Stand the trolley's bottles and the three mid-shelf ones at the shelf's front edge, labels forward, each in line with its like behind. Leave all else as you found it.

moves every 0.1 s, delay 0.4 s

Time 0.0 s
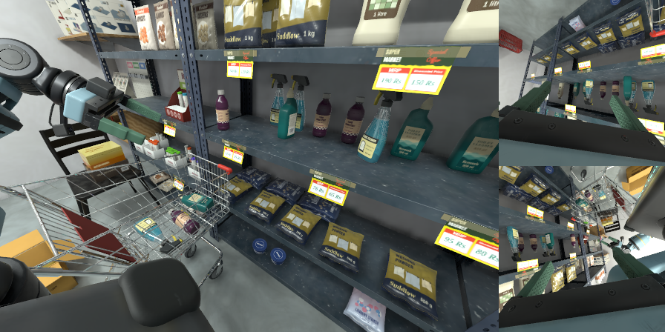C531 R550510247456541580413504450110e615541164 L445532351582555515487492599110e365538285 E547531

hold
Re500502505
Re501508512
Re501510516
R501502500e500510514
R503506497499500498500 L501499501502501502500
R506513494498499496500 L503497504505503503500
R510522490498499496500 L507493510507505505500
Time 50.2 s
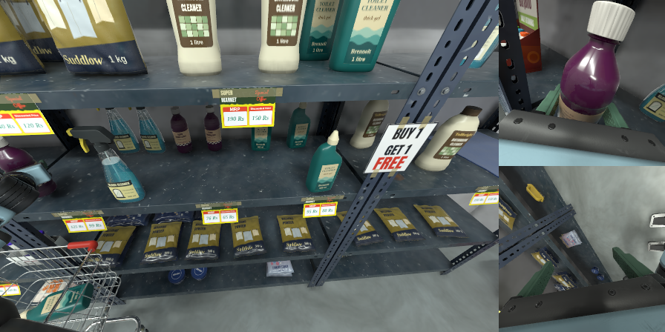C539 R589680261489585552474548416110e584608160 L328589362436521574576500565066e364583244 E510539

L553495480501515501500e502499473
L553496482501516501500e502498477
L554494484501516500500e501496482
L555496486500516500500e500496487
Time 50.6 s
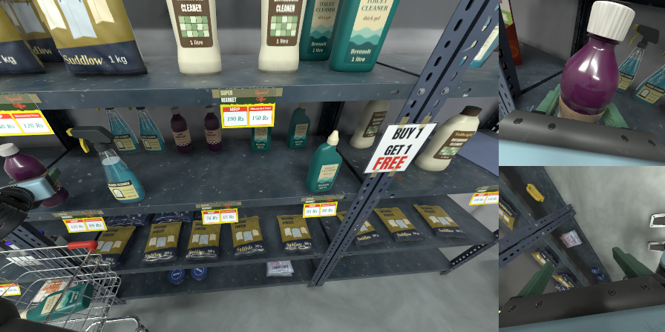C539 R589680261489585552474548416110e584608160 L350587352456521587589500545066e363584228 E510539

L556494489501517501500e498494493
L557496493501517501500e497495501
L558496497502517501500e496495508
L558495501502517501500e495495516
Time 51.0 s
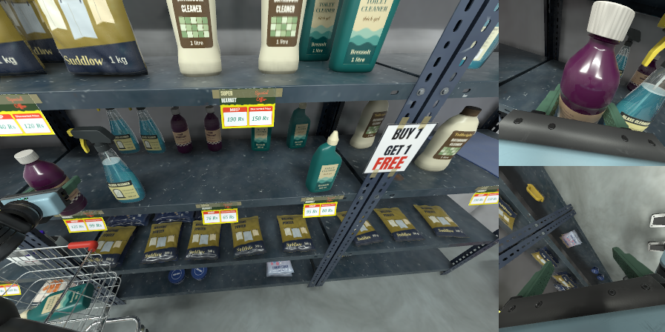C539 R589680261489585552474548416110e584608160 L372586345477520595597500524066e364583218 E510539

L556496505502517501500e494493524
L557496508502518501500
L556497511502518501500
L553499513502517501500
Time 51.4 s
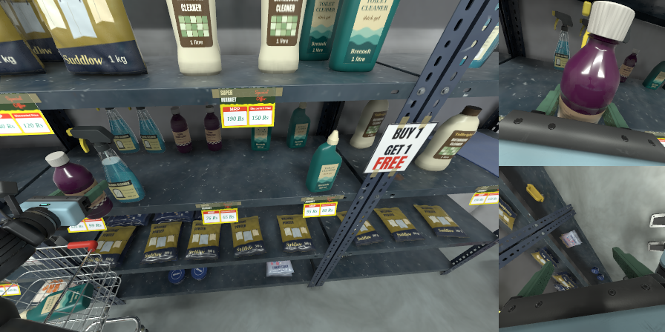C539 R589680261489585552474548416110e584608160 L397584341501518598600502499066e363581218 E510539

L549499515501517501500
L544500515501516500500
L539501515501514500500e503492538
L537502515500513500500
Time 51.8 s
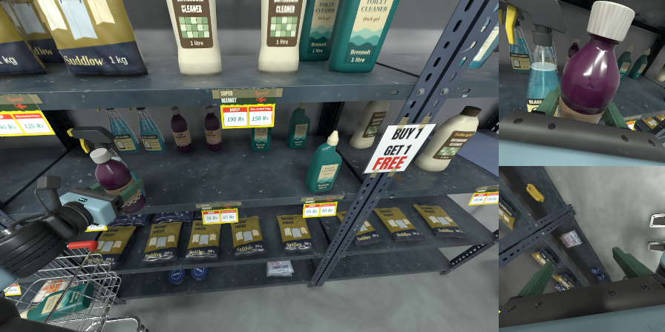C539 R589680261489585552474548416110e584608160 L421583345526516595596504474066e361579231 E510539

L533502516500513500500
L532504516500513500500
L532505516499513500500
L529505515499513500500
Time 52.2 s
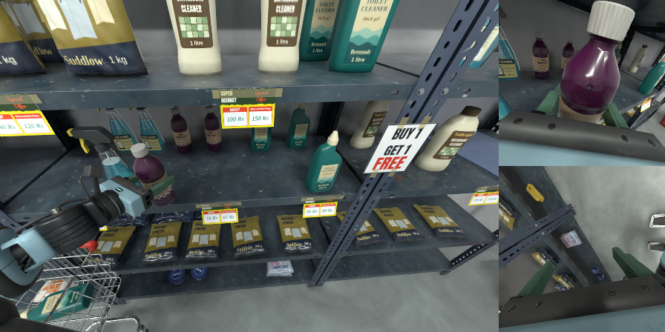C539 R589680261489585552474548416110e584608160 L441584351547514587588505452066e362576248 E510539

L524505514499512500500
L522505513498511500500
L521505511498511500500
L519506510498510501500
